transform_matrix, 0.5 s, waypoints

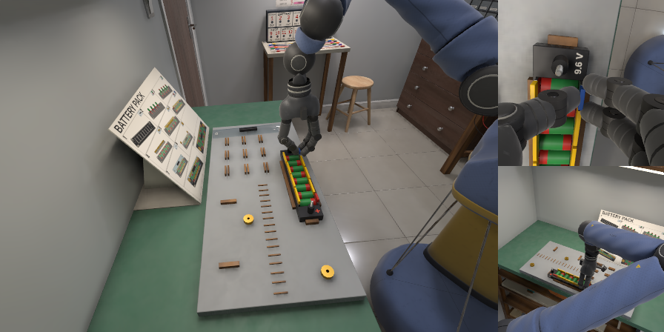R 485 -517 896, -5 7 -100, -89 44 8, 0, tips 0 -11 176, 15 11 178, -15 10 178. Base. Camera 930 -92 1332, -40 -66 -64, -83 55 -5
matrix: -0.449 -0.892 -0.051 0.485 -0.893 0.445 0.070 -0.517 -0.040 0.077 -0.996 0.896; gripper: 0.000; thumb: 0.000 -0.011 0.176; index: 0.015 0.011 0.178; middle: -0.015 0.010 0.178
base: 0.000 0.000 0.000

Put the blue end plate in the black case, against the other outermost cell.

matrix: -0.449 -0.890 -0.077 0.486 -0.894 0.448 0.024 -0.514 0.013 0.079 -0.997 0.892; thumb: 0.000 -0.005 0.174; index: 0.015 0.005 0.175; middle: -0.015 0.005 0.175
base: 0.000 0.000 -0.001
